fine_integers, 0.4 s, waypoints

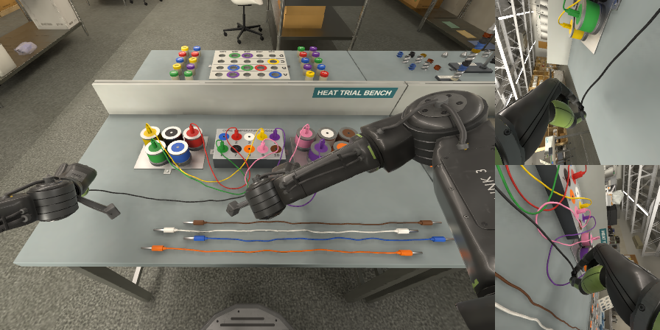R 441 -131 71, 10 -59 -80, 100 6 8, 2, tips 15 35 124, 16 59 125, 7 44 63, -10 41 57, -22 41 51. L 437 468 70, 9 62 -78, -100 7 -6, 2, tips 17 -35 124, 16 -59 125, 6 -44 63, -10 -42 56, -22 -42 51. Base. Head 0 50. Camera 99 2 587, 64 0 -77, 0 -100 0
44072,-13051,7079,17940,18477,-5131,185,1479,3464,12415,1574,5856,12524,683,4443,6324,-977,4146,5664,-2175,4094,5146,43741,46837,6994,-17616,18450,5504,152,1700,-3523,12449,1567,-5905,12529,643,-4445,6302,-962,-4162,5638,-2187,-4160,5120,0,0,0,-8,8734

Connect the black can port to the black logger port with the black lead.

48385,-9465,10362,20014,19753,-2507,0,1673,4463,12111,1699,4945,12223,679,4509,6291,-984,4171,5619,-2134,4069,5153,48063,42729,10654,-19408,19878,3104,0,1713,-4535,12142,1695,-4971,12230,639,-4459,6271,-1064,-4322,5561,-2159,-4174,5107,0,-3,0,-14,8729
